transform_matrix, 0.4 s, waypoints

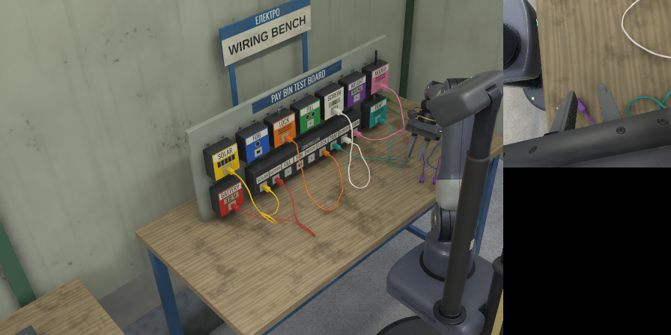R 357 -193 102, -7 50 -86, 99 15 1, 31. Base. Camera -602 1150 1242, 67 -46 -58, -62 -78 -8
matrix: -0.133 0.989 -0.067 0.357 0.855 0.149 0.498 -0.193 0.502 0.009 -0.865 0.102; gripper: 0.031
base: 0.000 0.000 0.000

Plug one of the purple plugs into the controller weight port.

matrix: -0.460 0.850 -0.255 0.330 0.736 0.526 0.426 -0.215 0.496 0.009 -0.868 0.051
